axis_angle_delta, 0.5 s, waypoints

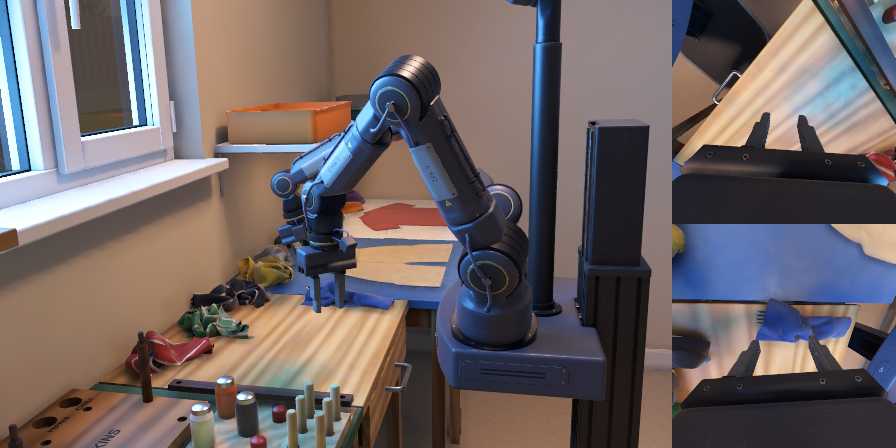R 524 -229 860, -29 0 -96, -95 -14 29, 70. L 387 134 891, 0 0 -100, 77 64 0, 39. Base. Camera 44 1354 1353, 25 -94 -23, -97 -25 -4

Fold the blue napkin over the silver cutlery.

right position: 3.2 -0.2 -1.8; rotation: 0.33 0.19 0.92 28.8; gripper: 7.4
left position: 0.0 0.0 0.0
base: 0.0 0.0 0.0
